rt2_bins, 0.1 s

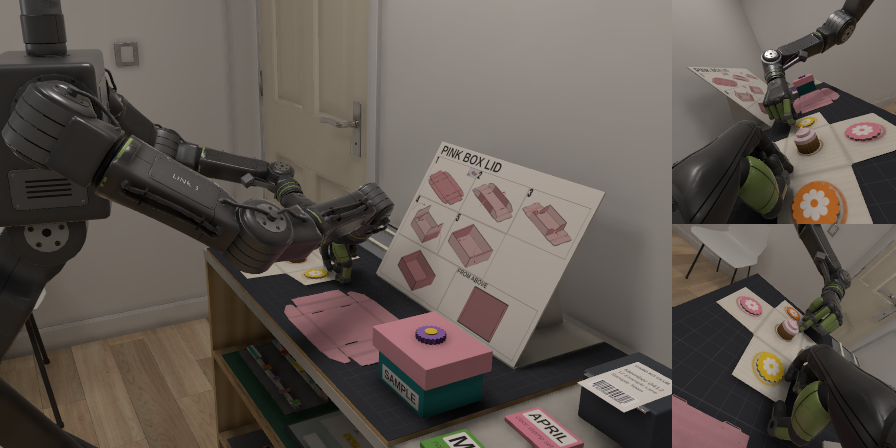R 506 40 812, -1 9 -100, -19 98 9, 16, tips 18 25 108, 18 68 108, 6 43 74, -10 40 66, -21 39 60. L 476 209 821, -8 -54 -84, -39 79 -47, 0, tips 21 -44 81, 17 -47 124, 6 -43 74, -10 -40 66, -22 -39 60. Base. Camera 168 -1205 1362, 25 91 -32, 96 -26 0

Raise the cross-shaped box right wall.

0 128 130 134 128 128 128 216 128 128 128 128 128 128 128 128 128 128 128 128 128 128 128 128 128 128 128 128 128 255 128 128 128 128 128 128 128 128 128 128 128 128 128 128 128 128 128 128
